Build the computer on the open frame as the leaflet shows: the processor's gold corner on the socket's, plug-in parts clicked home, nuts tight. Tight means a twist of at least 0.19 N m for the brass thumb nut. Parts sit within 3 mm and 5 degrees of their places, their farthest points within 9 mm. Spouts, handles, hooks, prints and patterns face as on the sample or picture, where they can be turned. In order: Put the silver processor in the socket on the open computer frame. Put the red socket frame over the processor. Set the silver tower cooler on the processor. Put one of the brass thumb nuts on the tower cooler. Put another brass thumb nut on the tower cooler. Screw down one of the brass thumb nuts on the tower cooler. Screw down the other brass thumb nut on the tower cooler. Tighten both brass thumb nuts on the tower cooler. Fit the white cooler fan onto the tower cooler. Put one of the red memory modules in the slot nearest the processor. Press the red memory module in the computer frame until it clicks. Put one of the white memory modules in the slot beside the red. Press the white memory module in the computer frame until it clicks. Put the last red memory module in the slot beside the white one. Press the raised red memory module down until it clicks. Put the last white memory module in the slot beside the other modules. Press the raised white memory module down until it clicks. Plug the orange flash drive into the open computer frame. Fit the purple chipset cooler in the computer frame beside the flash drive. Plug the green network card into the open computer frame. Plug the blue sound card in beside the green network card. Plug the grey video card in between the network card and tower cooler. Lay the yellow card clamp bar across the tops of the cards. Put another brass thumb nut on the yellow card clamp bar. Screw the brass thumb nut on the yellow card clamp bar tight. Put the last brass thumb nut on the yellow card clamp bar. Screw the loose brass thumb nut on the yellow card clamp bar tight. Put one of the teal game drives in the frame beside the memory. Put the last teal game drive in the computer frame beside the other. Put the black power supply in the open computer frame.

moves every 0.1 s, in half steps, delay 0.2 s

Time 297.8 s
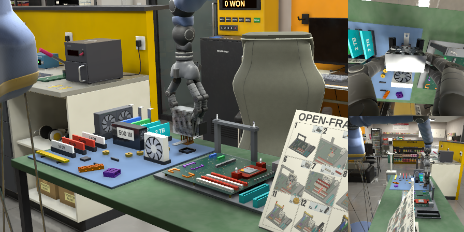C513 R504609700500600500572501430086t500444677i515553678m485553678e543474612

hold
R497494498
R497494498
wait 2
R498468493501516498500e501486496
R496440485501536498500
R498422466500552500500
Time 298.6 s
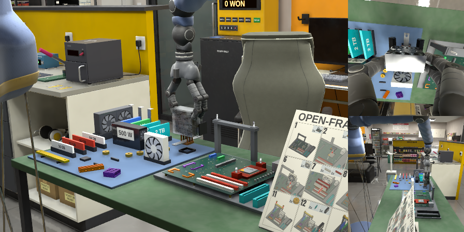C513 R504609700500600500571501430086t500444677i515553678m485553678e544473611

R497424443500564500500
R498438424498572499500
R499456417497574500500e526496427
R500470416497576500500e525502426
R503476418498576499500e523506425
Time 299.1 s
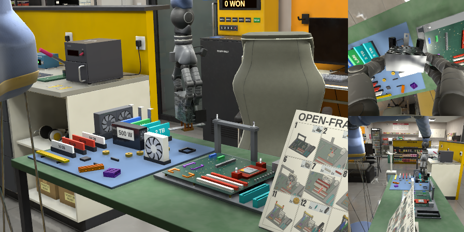C513 R504592687501600501525501403086t500444677i515553678m485553678e550468595

R506480420498576499500e521508424
R511484421499576502500e518506421
R517486423499574502500
R525488426497576500500
R533494432497574500500
